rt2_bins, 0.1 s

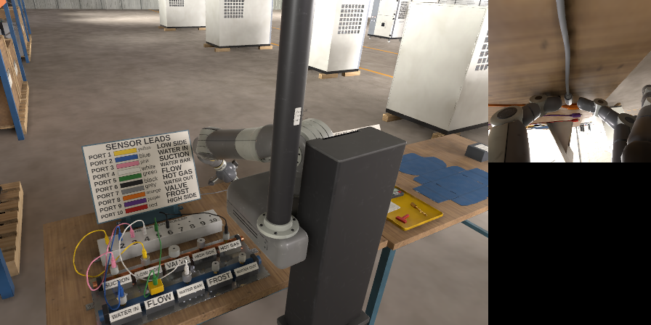R 739 -229 10, 1 -62 -78, 98 -15 13, 25, tips 0 -25 158, 30 124 157, 0 23 160, -30 125 157. Base. Camera -537 540 898, 76 -47 -45, -51 -86 3

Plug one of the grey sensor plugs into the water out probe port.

0 128 128 128 128 128 128 228 128 128 127 128 128 128 128 128 128 128 128 128 128 128 128
